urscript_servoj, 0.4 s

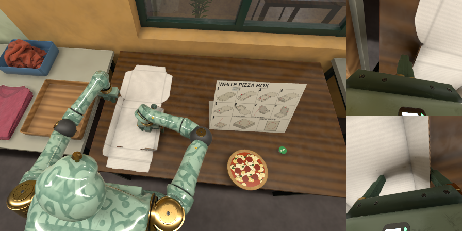R joints 94 24 -95 97 -132 104 43, 498 -87 18, 0 -5 -100, -2 -100 5, 108. L joints 80 12 -49 51 96 -128 -107, 653 172 44, -2 0 -100, -1 -100 0, 0. Torso joints 233. Base. Camera 139 -273 997, 42 7 -90, 10 -99 -3
servoj([1.6442, 0.4135, -1.6563, 1.6843, -2.2999, 1.8076, 0.7420]) # right
rq_move(4) # right
servoj([1.4038, 0.2057, -0.8526, 0.8963, 1.6791, -2.2402, -1.8732]) # left
rq_move(255) # left
set_torso([0.233])
set_base([0.000, 0.000, 0.0000])

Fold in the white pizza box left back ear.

servoj([1.6425, 0.3868, -1.6805, 1.6581, -2.3104, 1.8179, 0.7421]) # right
rq_move(0) # right
servoj([1.4502, 0.0386, -0.8698, 0.7287, 1.5647, -2.1375, -1.9079]) # left
set_base([0.000, 0.000, 0.0003])
